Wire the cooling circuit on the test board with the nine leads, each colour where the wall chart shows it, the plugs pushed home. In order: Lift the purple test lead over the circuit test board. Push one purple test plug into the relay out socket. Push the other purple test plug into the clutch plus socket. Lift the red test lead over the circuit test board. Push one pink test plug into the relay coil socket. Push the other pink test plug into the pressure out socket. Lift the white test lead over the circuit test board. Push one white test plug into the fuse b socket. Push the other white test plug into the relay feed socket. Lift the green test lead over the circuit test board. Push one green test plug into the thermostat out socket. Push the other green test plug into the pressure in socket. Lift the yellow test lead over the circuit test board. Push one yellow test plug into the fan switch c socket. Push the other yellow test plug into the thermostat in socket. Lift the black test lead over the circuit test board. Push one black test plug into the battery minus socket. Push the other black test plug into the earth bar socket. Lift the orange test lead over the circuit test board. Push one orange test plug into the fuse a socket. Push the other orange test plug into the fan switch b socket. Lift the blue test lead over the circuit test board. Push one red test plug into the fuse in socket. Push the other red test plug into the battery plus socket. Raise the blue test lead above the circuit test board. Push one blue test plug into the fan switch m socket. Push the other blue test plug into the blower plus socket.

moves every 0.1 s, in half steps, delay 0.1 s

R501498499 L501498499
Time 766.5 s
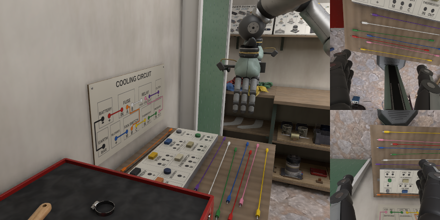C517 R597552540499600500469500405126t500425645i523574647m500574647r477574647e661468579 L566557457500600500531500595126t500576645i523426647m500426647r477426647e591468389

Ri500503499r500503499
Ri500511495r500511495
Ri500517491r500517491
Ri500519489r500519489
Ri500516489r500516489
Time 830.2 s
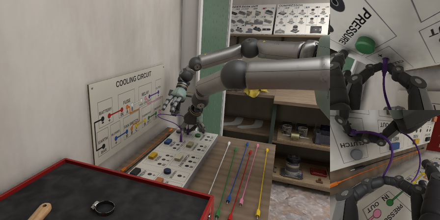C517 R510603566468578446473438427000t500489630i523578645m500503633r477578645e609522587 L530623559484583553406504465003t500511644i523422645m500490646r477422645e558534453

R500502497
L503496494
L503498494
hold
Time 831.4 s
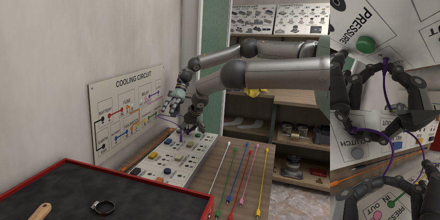C517 R509605566468579448473439425000t500489630i523578645m500503633r477578645e608522586 L530623559484584552406504465003t500512644i523422645m500490646r477422645e558534454

R503494497508500497500 Lt500480490m500531482r500501500
R501494496514502494500t500503500i500505498m500492496r500505498 L501498496t500491496m500514494
R501494493518502492500t500486510i500515492m500514508r500515492 Lt500501500m500501500r500499500
R503496494518502492500t500469514i500522487m500536513r500522487 L504496490m500500499r500499500
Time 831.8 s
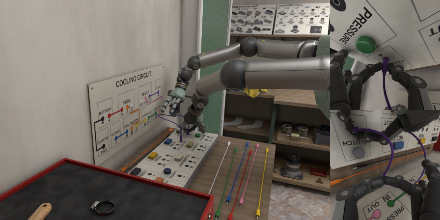C517 R509604566469582452471444422000t500489630i523579644m500503633r477579644e607520585 L530623559484584552406504465004t500512644i523422645m500490646r477423645e558534454

R501492496517502494500t500468512i500517489m500540512r500517489 L510486471m500500499
R503494497518502492500i500511491r500511491 L514470453t500500499m500500499
R501490496518502492500 L514442450t500502500i500497499m500497500r500497499e476456450
R503490494518502492500i500504496r500504496 L514420453t500507501i500488494m500493501r500487493
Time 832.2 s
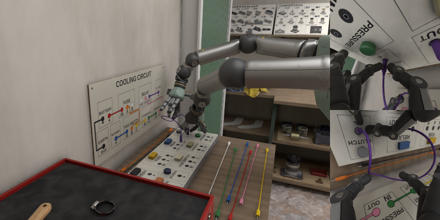C517 R509604566473589464467456416061t500460645i523599632m500539646r477599632e604515581 L531620554484584552406504465006t500513644i523422645m500489646r477421645e555531448

R503492497517502494500t500498499i500502498r500502498 L510410460t500507501i500486492m500492501r500485491
R503492497517502494500 L507408463t500506501i500487492r500484489
R501490496517502494500t500499500e476498467 L498424449i500487491r500488491
R501488496518502492500i500502498r500502498e475498463 L488438431i500490492r500491493
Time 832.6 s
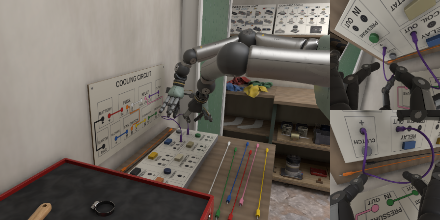C517 R509602566478594476464469412071t500455645i523598633m500543646r477598633e601511575 L533602545484584552406504465020t500519645i523409638m500482647r477407637e551519436

R503488494518500492500e475498460 L478456416i500493494
R503486494517500494500e479498464 L475472407500500497500t500501500
R501482496511502497500i500503497r500503497e487500476 L473478403i500498498
R503480497506500500500e494500489 L473480406r500499499
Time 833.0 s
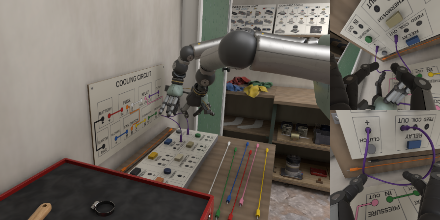C517 R509600565482598488462482409071t500455645i523596635m500543646r477596635e597510569 L529592528484584552406505465023t500521645i523401632m500480647r477398630e549512419

R506476500503498503500 L473480406501500499500
R504472501 L475480407e512490415
R503466500502500504500i500505496r500505496 L473478406i500497498
R503460497502500504500 L475480407
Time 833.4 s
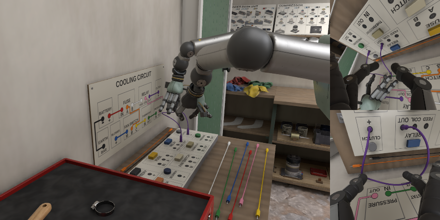C517 R509595566481598491462484409071t500455645i523595636m500543646r477595636e598507569 L523588508485583553407506465023t500521645i523402633m500480647r477398629e550510399

R504456498502498504500 L475480407500500497500i500496496
R503450500503498506500i500504496r500504496 L473480406i500497497
R504454498i500504497r500504497 L473480406e529494434
R504460498502500504500 L475480407
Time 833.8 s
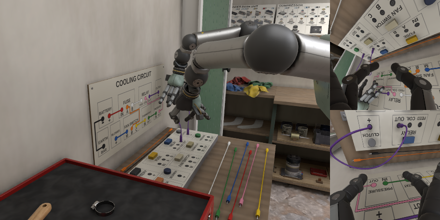C517 R509586565478597492464485408071t500455645i523599632m500543646r477599632e600502571 L517584487486583554407507465023t500521645i523399630m500480647r477397629e555509381

R504476498 L475480410499500499500
L473480409
L475480419
L481484430500500497500
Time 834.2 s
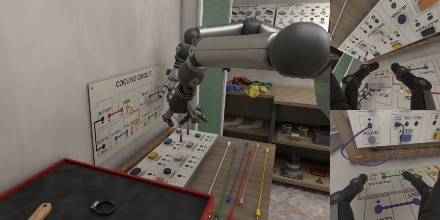C517 R509580565476597493464485408071t500455645i523602629m500543646r477602629e602499572 L511580467487583554407508465023t500521645i523398629m500480647r477397629e563509367

L484486441
L489488456
L495492476e505494494
Le499492504
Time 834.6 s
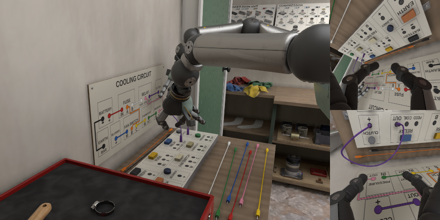C517 R509580565476597493464485408071t500455645i523603629m500543646r477603629e602499572 L507577454488583554407509465023t500521645i523398629m500480647r477397629e567510360

hold
hold
hold
hold
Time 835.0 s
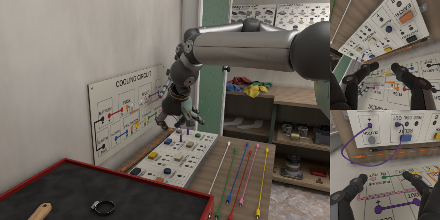C517 R509581565476597493464485408071t500455645i523603629m500543646r477603629e602499572 L507577453488584554407509465023t500521645i523398629m500480647r477397629e568509360

R503498503 L504498501
R504498504
hold
hold
hold
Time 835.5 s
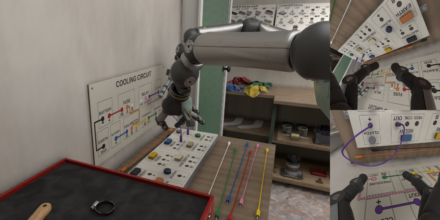C517 R509581566476597493464485408071t500455645i523603629m500543646r477603629e602499572 L507577453488584554407509465023t500521645i523398629m500480647r477397629e568509360

R522502488501490499500t500503495m500497495 L509502503
R543504472501478499500t500507491m500493491 L511504505
R560506460503472497500t500510487m500491487 L510502504
R568508457503468497500t500511488m500491489
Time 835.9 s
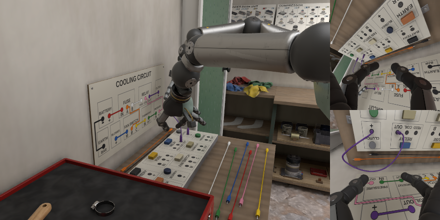C517 R515581561478597492474486405060t500460639i523603629m500537640r477603629e605498575 L508578453488584554407509465023t500521645i523398629m500480647r477397629e568509360

R571510454503466497500t500509492m500491493e525484520
R569508453503466494500m500490497
R566508453503466494500m500490499
R566510453501466496500t500502500m500490499
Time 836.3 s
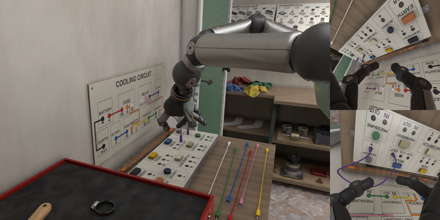C517 R529584551483598490498489401037t500471628i523603629m500526631r477603629e611494580 L509578453488584554407509465023t500521645i523398629m500480647r477397629e568509360

R571510451501466496500t500505502m500489500
R571508454504466496500t500508501m500495500
R568508454504468496500t500510500m500495500e507488501
R568510451503466494500t500511500m500497500e504488498
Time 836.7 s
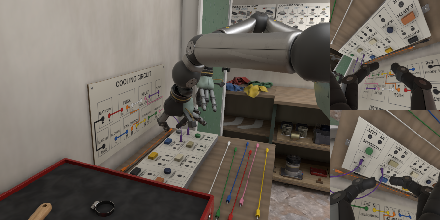C517 R544586540489599489524492403022t500476629i523603629m500516631r477603629e615492583 L509578454488584554407509465023t500521645i523398629m500480647r477397629e568509360

R568510451503466494500t500499499m500497499e500490494
R569510453504466496500t500500498i500496503m500493497r500496503e498490493
R568508454503466497500t500500499i500500499m500499500r500500499e497492492
R571510451501466496500t500505500i500501499r500501499e494494489
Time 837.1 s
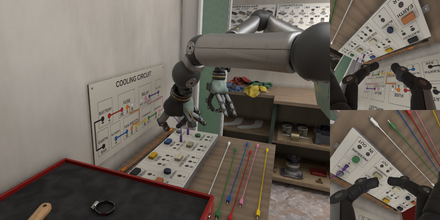C517 R559589529494599490547494412013t500480628i523600631m500511629r477600631e616489583 L508578453488584554407509465023t500521645i523398629m500480647r477397629e568509360

R571510451503466494500t500505501
R566508453503466494500t500502500i500501500m500499500r500501500
R566508453503466497500t500503498i500497503m500494497r500497503
R568510454503468497500t500501500i500500501m500501500r500500501
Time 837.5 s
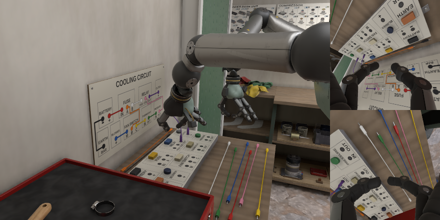C517 R574591518500600491569494427010t500484629i523603629m500511630r477603629e614488580 L508578453488584554407509465023t500521645i523398629m500480647r477397629e568509360

R569516453503468494500t500502500e475494468
R566524453503466494500t500501501e469498460
R564540456503468497500
R558558461503472497500i500501499r500501499
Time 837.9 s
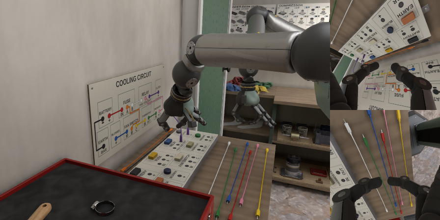C517 R588596508505600495584493447009t500485629i523602630m500512630r477602630e609486573 L509578453488584554407509465023t500521645i523398629m500480647r477397629e568509360

R540576475501480496500
R524590487500490497500
R510586495e464560480
R506576500499498501500
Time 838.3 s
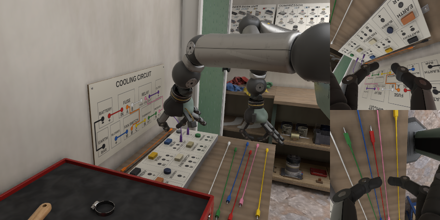C517 R595614502508600497590492458009t500486629i523601630m500512630r477601630e599497565 L508578453488584554407509465023t500521645i523398629m500480647r477397629e568509360

R504562501
R504546501
R503526500
hold
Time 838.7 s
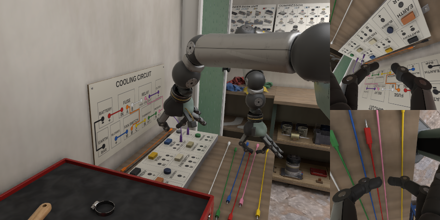C517 R596626502507600497591492458009t500486629i523601630m500512630r477601630e594507563 L508578453488584554407509465023t500521645i523398629m500480647r477397629e568509360

hold
R503498503
hold
hold
R501498501
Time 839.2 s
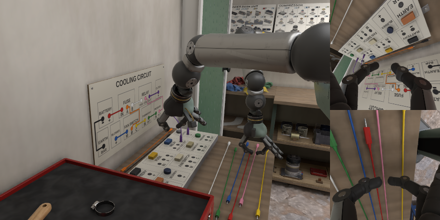C517 R596627502507600497591492458009t500486629i523601630m500512630r477601630e594508563 L508578453488584554407509465023t500521645i523398629m500480647r477397629e568509360

R500498503
hold
R501500501
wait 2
R506514500
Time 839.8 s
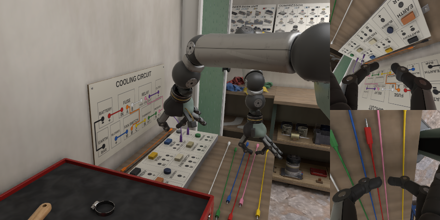C517 R595627503507600497591492458009t500486629i523601630m500512630r477601630e594508563 L508578453488584554407509465023t500521645i523398629m500480647r477397629e568509360

R507528498500498500500
R506532500
R504532501
R503528500500500500500
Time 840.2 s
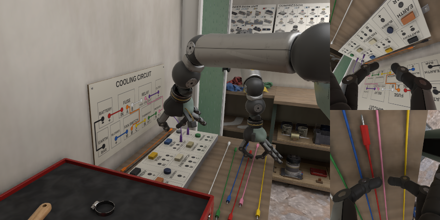C517 R596633502507600497591492459009t500486629i523601630m500512630r477601630e592513562 L508578453488584554407509465023t500521645i523398629m500480647r477397629e568509360

R503520500
hold
R504504501
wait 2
R504504501t500502501m500497500
Rt500504501m500496500
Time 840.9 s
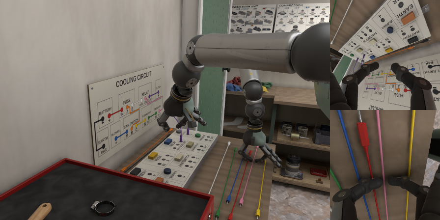C517 R596636502507600497591493459009t500486628i523601630m500512630r477601630e592516561 L508578453488584554407509465023t500521645i523398629m500480647r477397629e568509360

R506506500m500496500e500512506
Rt500503501m500496500e500512506
R506504500t500503501m500496500
Rm500496501
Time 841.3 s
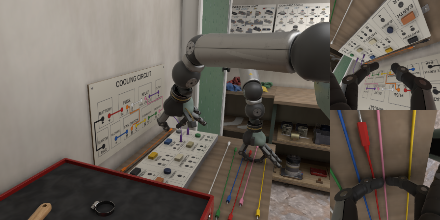C517 R596636502507600497591493459001t500489627i523601630m500508630r477601630e592517562 L508578453488584554407509465023t500521645i523398629m500480647r477397629e568509360

Rt500503501m500496500
Rt500498501m500495500
Rm500497500
Rt500502499i500501499m500495497r500501499
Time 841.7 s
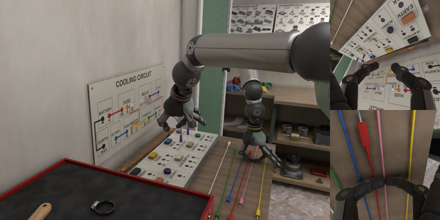C517 R596636502507600497591493459000t500490628i523601630m500506631r477601630e592517562 L509578453488584554407509465023t500521645i523398629m500480647r477397629e568509360

Rt500505498i500498502m500492495r500498502
Rt500508497i500494505m500489492r500494505
Ri500492506r500492506
Ri500492506r500492506
Ri500493505r500493505
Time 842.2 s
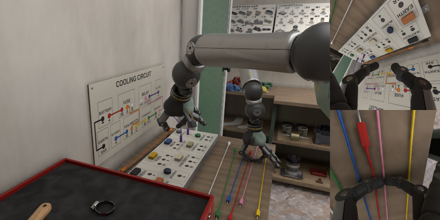C517 R596636502507600497591492459000t500490628i523596635m500505630r477596635e592517562 L508578453488584554407509465023t500521645i523398629m500480647r477397629e568509360

Ri500493504r500493504
Ri500494504r500494504
Ri500495503r500495503
Ri500495503r500495503
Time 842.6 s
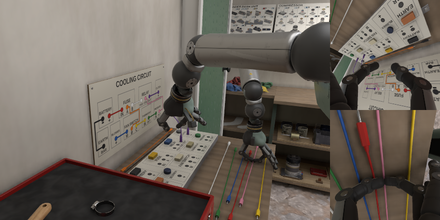C517 R596636502507600497591493459000t500490628i523587641m500505630r477587641e592517562 L509578453488584554407509465023t500521645i523398629m500480647r477397629e568509360

R504502501i500497502r500497502e503516511
R504496501e505516513
R504492501i500498501e503502508
R504484501i500499500m500488492r500499500
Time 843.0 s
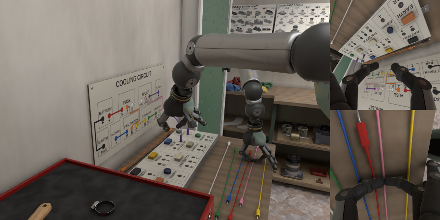C517 R596636502507600497591492459000t500490628i523585642m500505630r477585642e592519563 L508578453488584554407509465023t500521645i523398629m500480647r477397629e568509360

R506476500r500501499
R508470497t500507496i500499500r500500499
R511468497i500497501r500498501
R511466497i500496502r500496502
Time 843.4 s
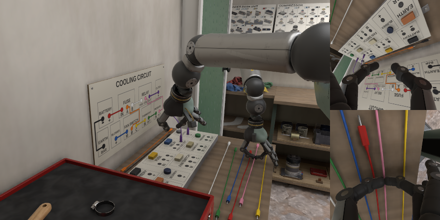C517 R597631502507600497591492459000t500491628i523583643m500505631r477584642e593515564 L508578453488584554407509465023t500521645i523398629m500480647r477397629e568509360

R513468495i500496502r500495502
R510476498r500497501
R506488500i500498501r500497501
hold
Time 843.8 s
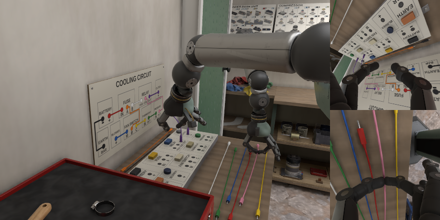C517 R599625501507600497591492459000t500491628i523579645m500505631r477579645e594511564 L508578453488584554407509465023t500521645i523398629m500480647r477397629e568509360

hold
hold
hold
R501472499494508497500
R500442494489516495500
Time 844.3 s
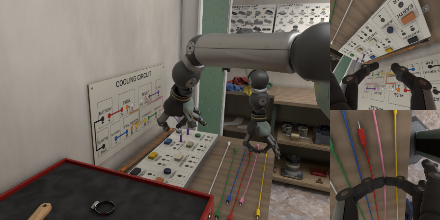C517 R599624501507600497591492459000t500491628i523578645m500505631r477578645e594511564 L508578453488584554407509465023t500521645i523398629m500480647r477397629e568509360

R498418493483520495500e544454552
R498408493481524493500e553456561
R497402492480526492500e560460562
R495402490478526491500e563466559
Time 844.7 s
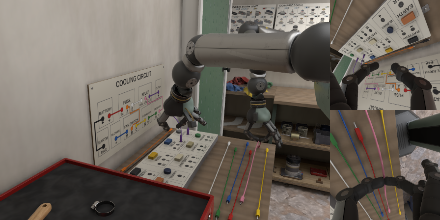C517 R598608499510598484583483447000t500491628i523578645m500505631r477578645e603502575 L509578453488583554407509465023t500521645i523398629m500480647r477397629e568509360

R495402490478526491500e562474553
R497400492478528491500e564480552
R498402490480526492500e561484546
R495402490480526492500e559488542
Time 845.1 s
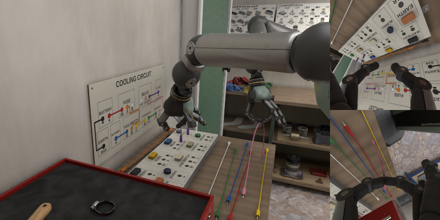C517 R597586497511594467570469435000t500491628i523578645m500505631r477578645e617495587 L508578453488583554407509465023t500521645i523398629m500480647r477397629e568509360

R494402492478528491500e559494539
R491406495478528491500e555500535
R483414501478526491500e548506531
R472418504477526492500e543510527
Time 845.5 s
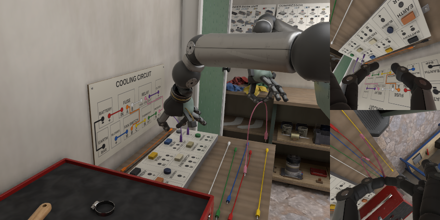C517 R595565494508587451553455429000t500491628i523578645m500505631r477578645e630493596 L509578453488583554407509465023t500521645i523398629m500480647r477397629e568509360

R461426513479526494500
R452436518480526492500
R440444526478528491500
R432454532478526491500
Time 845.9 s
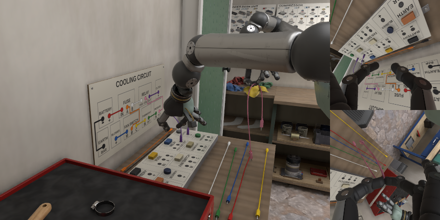C517 R587548497501577436536440428000t500491628i523578645m500505631r477578645e639496601 L509578454488584554407509465023t500521645i523398629m500480647r477397629e568509360

R422458539479526494500
R418464541480526495500e502518507
R415468544480526492500e496512502
R416468542480526492500 L504500504
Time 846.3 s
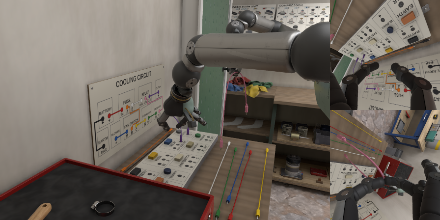C517 R569538505491566425518427434000t500491628i523578645m500505631r477578645e641501603 L508578454488584554407509465023t500521645i523398629m500480647r477397629e568509360

R418466541481526493500 L511508527
R416466542481526493500 L520518552500498500500
R415468544480526495500 L526526574500496500500
R418468544480526495500 L529530585500496500500
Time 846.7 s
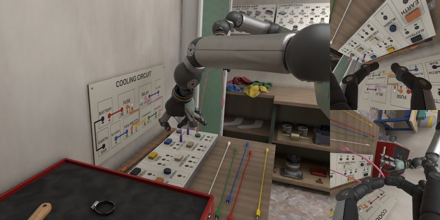C517 R550531514480555419501418443000t500491628i523578645m500505631r477578645e638503603 L510580459488584553407509464023t500521645i523398629m500480647r477397629e566510363

R422468539481526493500e477508492 L534534590501496501500e464504556
R429470535483524495500e477504489 L534532590501496501500
R443476529486518495500 L532530585500496500500
R455480521489514498500 L532532585500496500500
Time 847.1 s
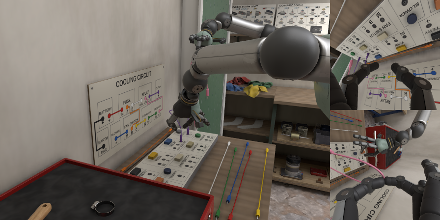C517 R532524523467545417487411457000t500491628i523578645m500505631r477578645e633506602 L516587479486584553408509461023t500521645i523398629m500480647r477397629e558511374

R475488512493510499500 L531532587501496501500
R494496503 L530532588e471514580
L524532586500496500500e476514581
L520536584e479520587
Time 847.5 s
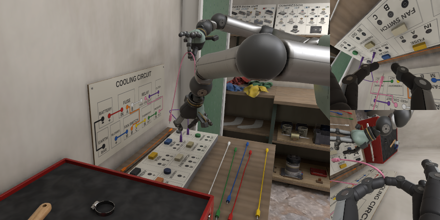C517 R525522527463541417482409463000t500491628i523578645m500505631r477578645e631507601 L522595498484584553409509459023t500521645i523398629m500480647r477397629e551514390

L507538575e484526581
L492536561501498501500e491526563
L487530546e495522553
L488522530
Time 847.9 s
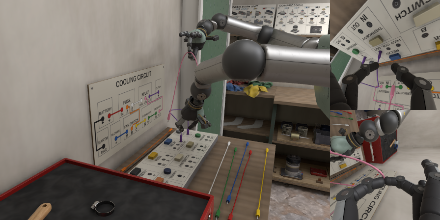C517 R525522527462541417483409463000t500491628i523578645m500505631r477578645e631507601 L523603515483584552410509457023t500521645i523398629m500480647r477397629e548518407

L493508516
L500502503
hold
hold
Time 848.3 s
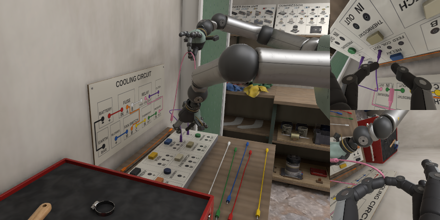C517 R525522527462541417483409463000t500491628i523578645m500505631r477578645e631507601 L521606519483584552410508457023t500521645i523398629m500480647r477397629e548521413

hold
hold
R501498496 L501498496
R501498493
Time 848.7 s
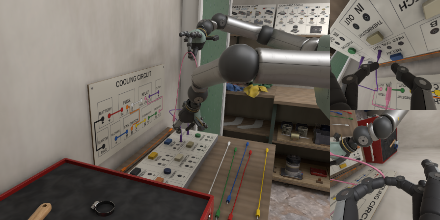C517 R525522527462541417483409463000t500491628i523578645m500505631r477578645e631507601 L521606519483584552410508457023t500521645i523398629m500480647r477397629e548521413

L501498496
hold
hold
L501498499
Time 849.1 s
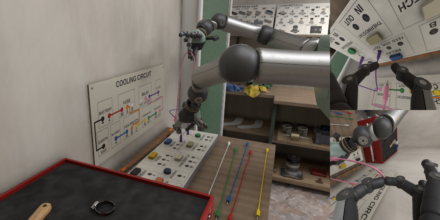C517 R525522526462541417483409463000t500491628i523578645m500505631r477578645e631507601 L521606519483584552410508457023t500521645i523398629m500480647r477397629e548521412

hold
hold
hold
hold
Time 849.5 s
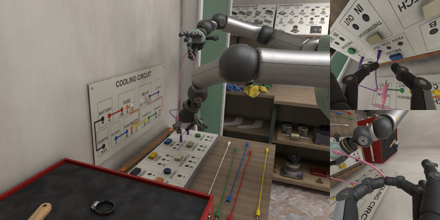C517 R525522526462541417483409463000t500491628i523578645m500505631r477578645e631507601 L521606519483584552410508457023t500521645i523398629m500480647r477397629e548521412

hold
hold
hold
hold
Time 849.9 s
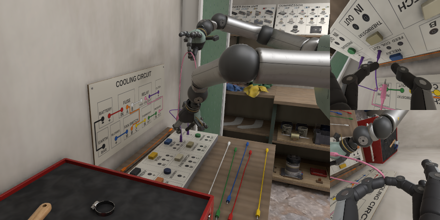C517 R525522526462541417483409463000t500491628i523578645m500505631r477578645e631507601 L521606519483584552410508457023t500521645i523398629m500480647r477397629e548521412

hold
hold
hold
hold
